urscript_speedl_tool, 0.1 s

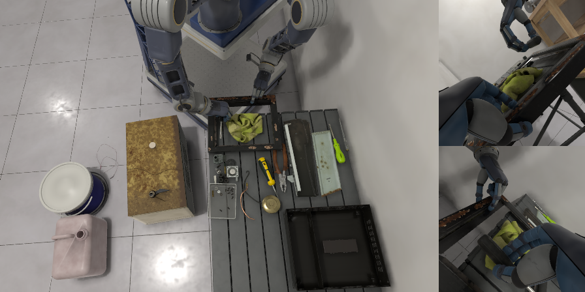R -43 940 537, 5 99 11, 100 -5 5, 16, tips 14 25 105, 17 54 106, 3 54 105, -10 51 103. L 85 1001 642, -30 85 -43, 16 49 86, 15, tips 13 -21 104, 12 -59 105, 6 -38 53, -9 -36 47. Camera 1507, -5 92 39, 100 5 0

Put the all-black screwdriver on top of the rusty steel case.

speedl(in_tool([0.031, -0.149, -0.019, -0.05, -0.02, 0.47]), a=5) # right
rq_move(249) # right
set_thumb([0.000, 0.000, 0.000]) # right
set_index([0.000, 0.000, 0.000]) # right
set_middle([0.000, 0.000, 0.000]) # right
set_ring([0.000, 0.000, 0.000]) # right
speedl(in_tool([0.000, 0.000, 0.000, 0.00, 0.00, 0.00]), a=5) # left
rq_move(254) # left
set_thumb([0.000, 0.000, 0.000]) # left
set_index([0.000, 0.000, 0.000]) # left
set_middle([0.000, 0.000, 0.000]) # left
set_ring([0.000, 0.000, 0.000]) # left
